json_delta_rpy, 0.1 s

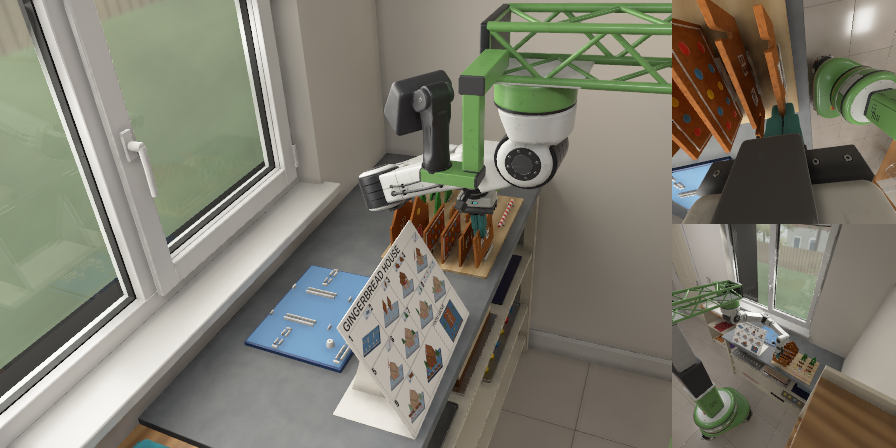R 528 -355 111, -10 -1 -99, -99 -2 10, 6. Base. Camera 113 1061 1052, 45 -73 -52, -88 -47 -11

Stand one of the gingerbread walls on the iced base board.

{"arm": {"position": {"x": 1.6, "y": 1.3, "z": 20.8}, "grip": 0.00}}
